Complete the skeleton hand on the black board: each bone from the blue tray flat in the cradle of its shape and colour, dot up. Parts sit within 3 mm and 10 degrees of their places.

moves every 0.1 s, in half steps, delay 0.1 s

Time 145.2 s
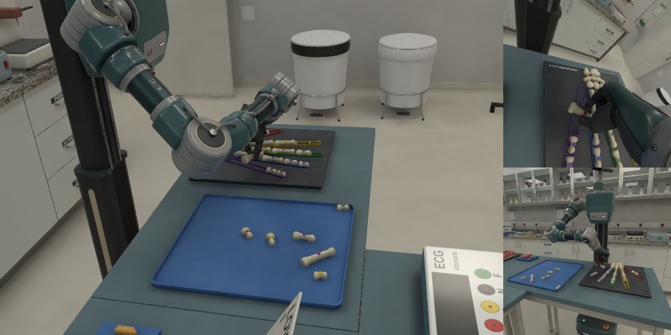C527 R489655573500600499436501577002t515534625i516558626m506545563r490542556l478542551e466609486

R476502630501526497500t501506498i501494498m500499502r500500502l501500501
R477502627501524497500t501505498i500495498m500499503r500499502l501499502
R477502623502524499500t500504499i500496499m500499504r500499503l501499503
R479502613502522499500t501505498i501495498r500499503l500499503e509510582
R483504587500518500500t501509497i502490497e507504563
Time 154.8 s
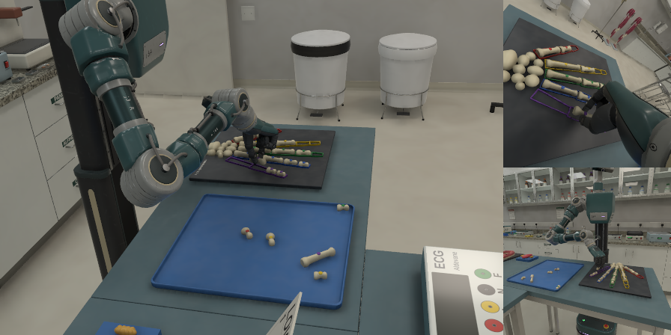C527 R493658568500600500565500576001t515534624i516555625m507545563r490543556l478542551e441619476

hold
hold
R499504503
R500510504
R498516505
R497516503499498498500
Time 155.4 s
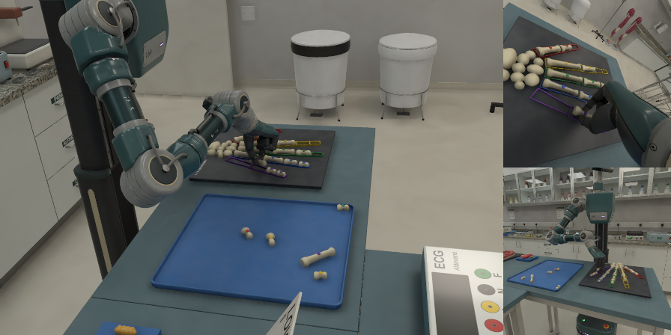C527 R493660569500600500565500576001t515534624i516555625m507545563r490543556l478542551e441619476

R498514501
R500510500
hold
hold
R499502503t501507498i501494498
Rt500502499i500498499
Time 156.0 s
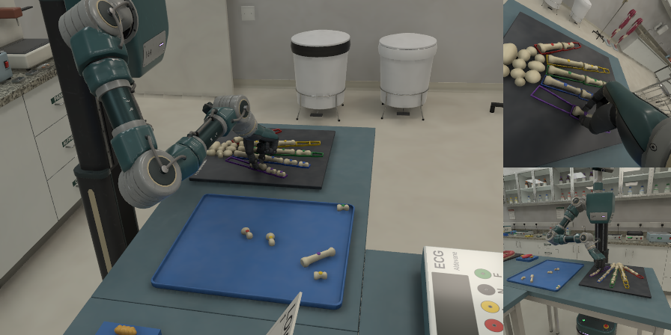C527 R493662569500600500565500576001t515534624i516555625m507545563r490543556l478542551e440620477

Rt500499500i500501500
Rt500499500i500502500
Rt500499500i500503500
R499498503t500498500i499504500
R497484503t500495500i498509501m500500502r500499501l500499501
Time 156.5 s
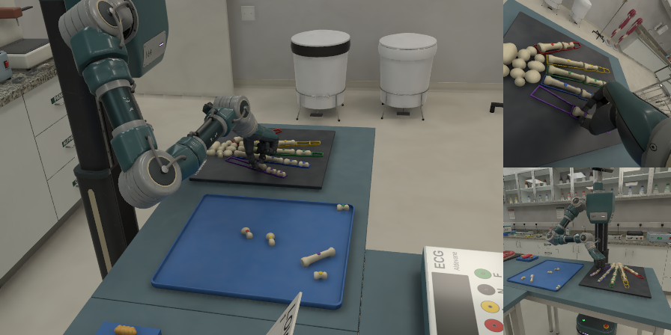C527 R493662569500600500565500576004t515532624i516556625m507545563r490543556l478542551e440620477

R498470501t500492500i499511500r500499502l500500503
R501470482500506500500t500495500m500499507r500498506l500499504
R504478461501512502500i500505500m500497506r500499504l501497504
R503486430499520503500m500499507r500499507l501498505
R507490404498526501500m499500505r500499505l500500503e456462437
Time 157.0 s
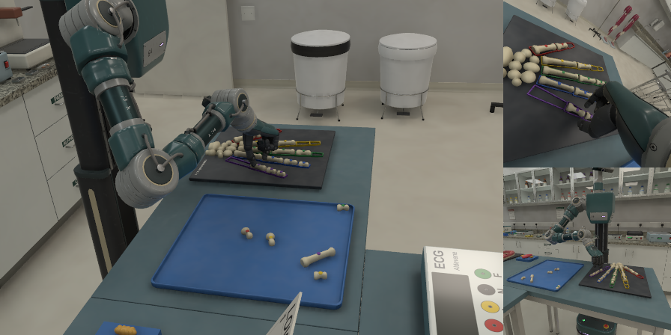C527 R493657565500600500568500574016t515525624i515568625m507544568r490541561l478540555e440618474

R508494388500532500500r500499503l500500503e443454429
R509496386500534500500m500500502r500500502e438450432
R509498386500534500500r500500501
R508500384498534501500m500500501l501500501
R508500384498534501500
